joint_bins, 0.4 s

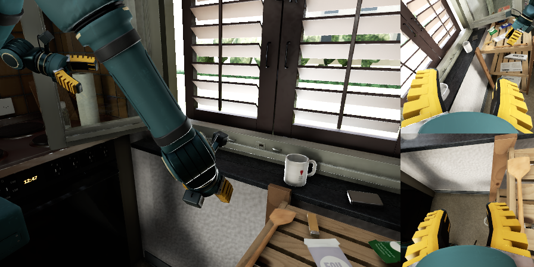R joints 54 20 -5 116 71 36 52, 409 -522 143, 67 16 -72, 12 -99 -11, 52. L joints -26 15 1 131 118 29 -8, 452 -108 372, 41 -85 -32, -82 -19 -54, 69. Torso joints 104. Camera -41 -759 454, 82 47 -33, 49 -87 -2

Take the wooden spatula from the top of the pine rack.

85 159 90 82 57 114 227 121 123 154 125 117 103 119 99 184 128
